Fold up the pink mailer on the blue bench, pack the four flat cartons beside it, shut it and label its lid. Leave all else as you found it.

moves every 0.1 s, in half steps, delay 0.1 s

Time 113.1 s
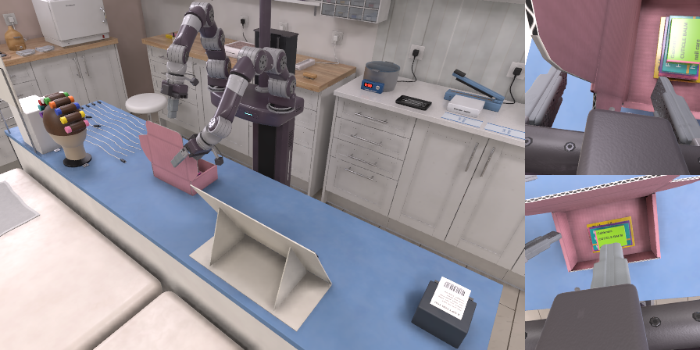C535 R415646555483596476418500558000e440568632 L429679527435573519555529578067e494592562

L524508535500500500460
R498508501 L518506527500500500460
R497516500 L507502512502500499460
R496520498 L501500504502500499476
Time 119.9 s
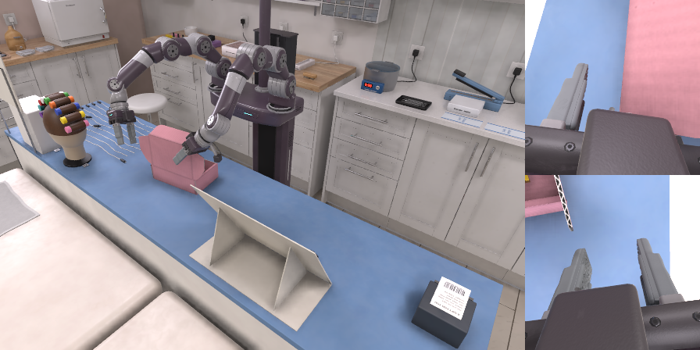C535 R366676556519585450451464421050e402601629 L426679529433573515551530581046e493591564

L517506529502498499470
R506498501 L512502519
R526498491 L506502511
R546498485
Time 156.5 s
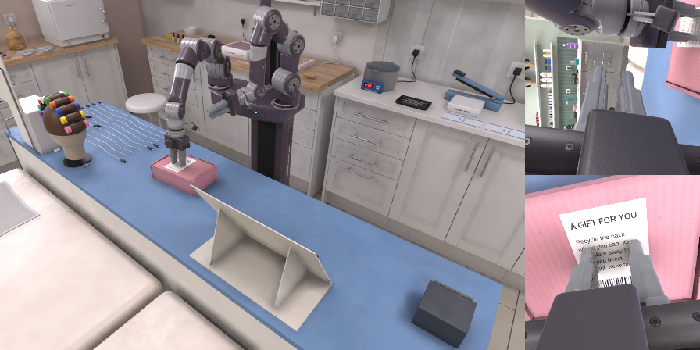C535 R416699553496600493415500553035e432596609 L456650567419526448523597512014e514567604

R529478546 L601564527504530495500
R533496557e513470518 L593576536502528496500e587566408
R522512538 L588582547502526496500
R507520515 L567568543502520496500
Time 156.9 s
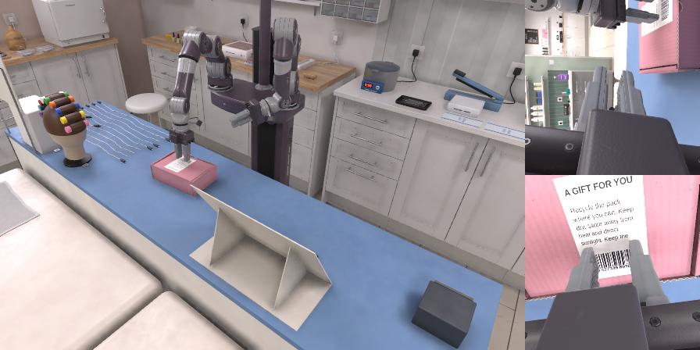C535 R420696560495600492415500553035e435590612 L474661571411530465528596510014e526575590

R501520502 L532534525502512499500
R498514501 L508510509
R498506504
R499502506
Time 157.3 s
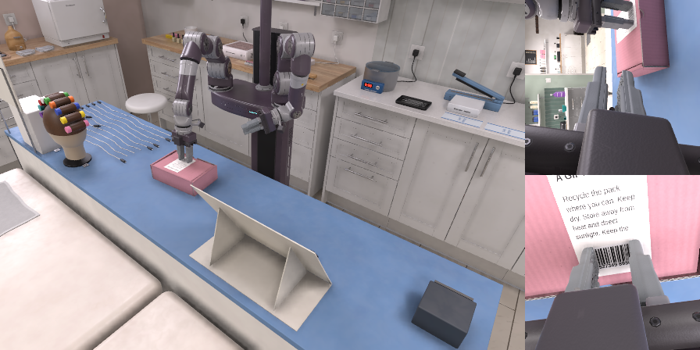C535 R421699561496600492415500553035e435591612 L483670577408530474529595508014e539584583

R499488506
R494466518
R489436547
R482430582502500499500
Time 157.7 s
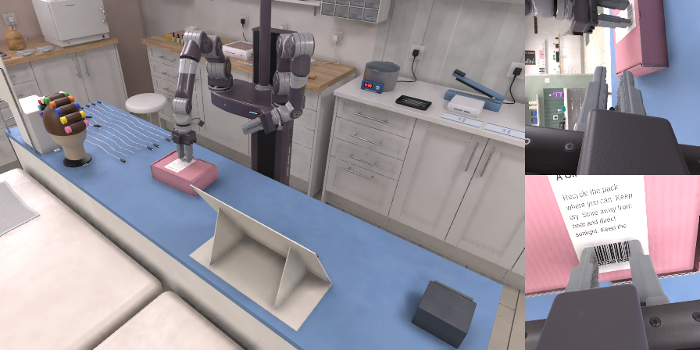C535 R421696562496600493415500553035e435589613 L483670576408531474530595508014e538584583

R475446612503500498500
R470464629506500499500
R469470635506500499500
R469470635505500497500
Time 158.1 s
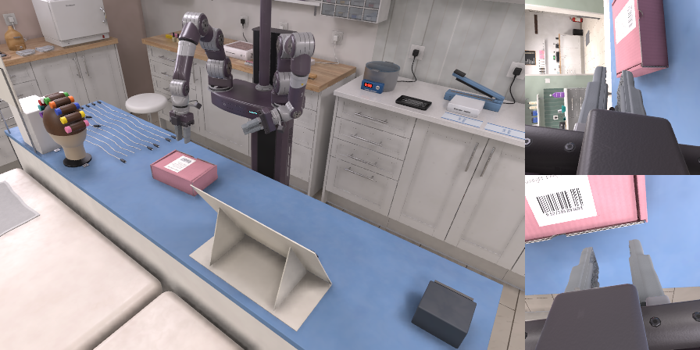C535 R416685583496600494415500553035e433575629 L483670577408531474529595508014e539584583

R470470637505500497500
R471470638508500497500
R470470637
R470472637506500499500
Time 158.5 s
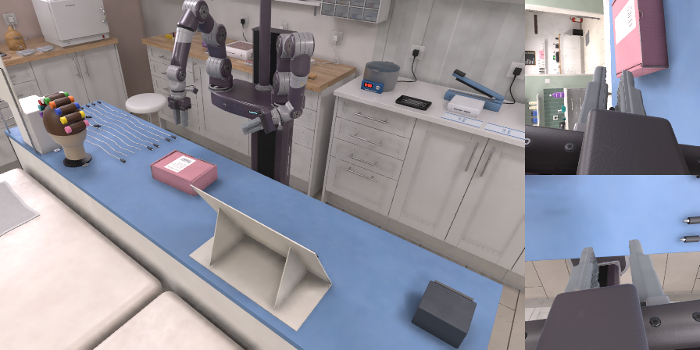C535 R410679611498600496415501553035e432565647 L483670577408531474530595508014e538584583

R470472634508500497500
R477476611
R488488560
R496496519
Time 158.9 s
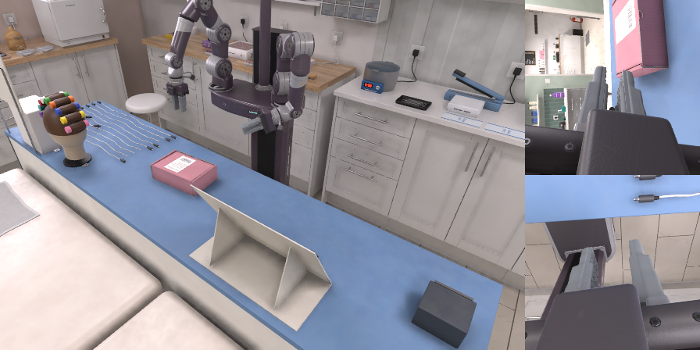C535 R403673638500600498415501553035e436560664 L483670577408531474530595508014e538584583

hold
L500500500
hold
hold
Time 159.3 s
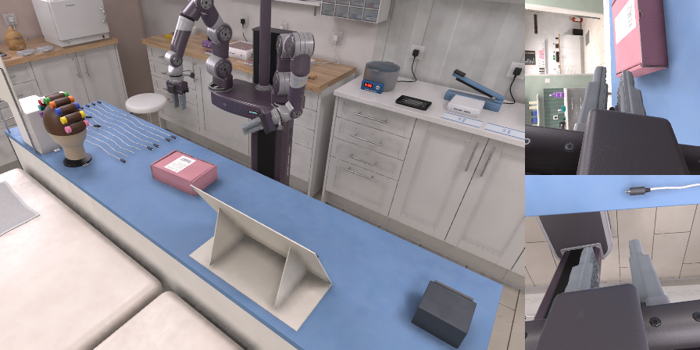C535 R403673639500600500415500553035e436560664 L483670577408531474530595508014e538584583

R498500504 L499500503
R498500504
hold
hold
